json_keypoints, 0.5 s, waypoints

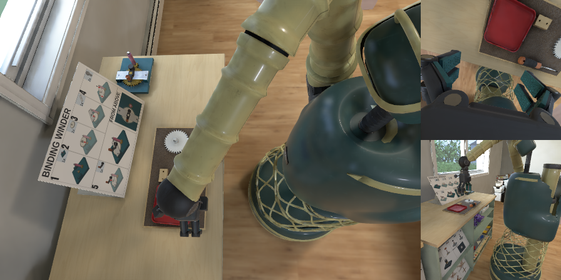R 502 195 941, 0 0 -100, 0 -100 0, 112. Base. Camera 395 270 1668, 8 -37 -93, -100 -2 -8
{"arm": {"points": [501.6, 194.6, 1060.5, 501.5, 260.7, 940.6, 501.5, 128.8, 940.5]}, "base": [0.0, 0.0, 0.000]}

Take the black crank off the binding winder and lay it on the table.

{"arm": {"points": [539.7, -0.3, 1060.6, 528.4, 26.8, 940.4, 550.8, -28.8, 940.7]}, "base": [0.0, 0.0, 0.001]}
